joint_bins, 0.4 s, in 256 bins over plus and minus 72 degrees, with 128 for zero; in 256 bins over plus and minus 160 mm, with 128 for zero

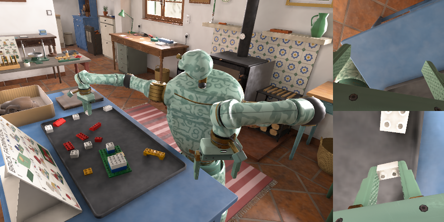R joints 125 120 -90 100 132 -130 37, 269 -654 35, 0 0 -100, -19 -98 0, 30. L joints 148 36 -112 92 -96 111 -133, 567 196 183, 1 0 -100, 53 -85 1, 110. Torso joints 130. Base. Camera 1105 281 664, -80 -39 -46, -46 89 4

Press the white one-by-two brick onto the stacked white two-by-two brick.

120 121 137 147 141 124 134 3 128 128 128 128 128 128 128 255 128 128 128 128
